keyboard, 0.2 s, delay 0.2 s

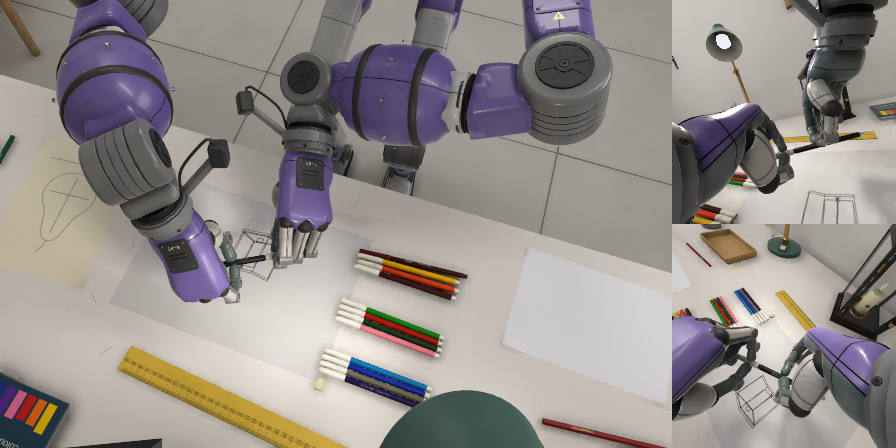R -115 730 300, 23 90 37, 18 34 -92, 0, tips 17 35 107, 19 53 109, 6 44 66, -10 42 59. L -59 724 303, -25 81 -53, -19 50 85, 0, tips 18 -35 106, 19 -53 108, 7 -44 66, -10 -42 59. Camera 795, 2 90 44, 100 -2 0

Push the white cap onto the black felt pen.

R> thumb 0 2 -1 index 0 -2 -2 middle 0 1 -1 ring 0 0 -1 L> a3 f1 s1 thumb 0 -2 -1 index 1 1 -1 middle 0 0 -2 ring 0 0 -1
